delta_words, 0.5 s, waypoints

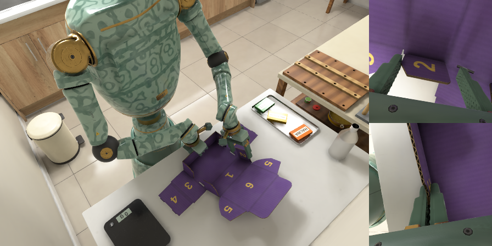R -8 959 625, 19 96 19, 70 0 -71, 3. L 171 950 605, 31 91 -29, -65 42 64, 80. Base. Camera 1001, -6 77 63, 100 7 0

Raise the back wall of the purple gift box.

R down 6 near 1 cw 1 close 3 L left 25 up 25 away 20 tipaway 15 tipleft 16 close 5 B500500500
